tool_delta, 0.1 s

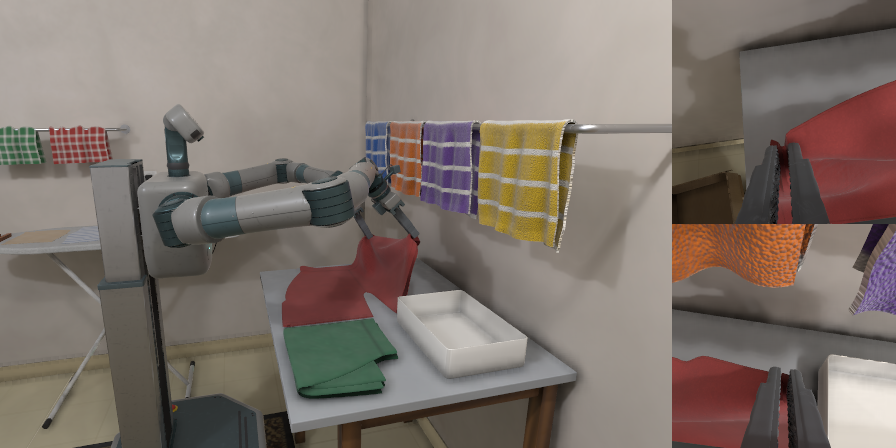R 245 341 1261, 63 76 16, 25 0 -97, 8. L 131 447 1617, 50 86 12, 25 0 -97, 10. Base. Camera 1392, 0 24 97, 100 0 0

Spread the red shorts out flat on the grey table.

R491500468500501500496 L493500483500504500495 B500500500
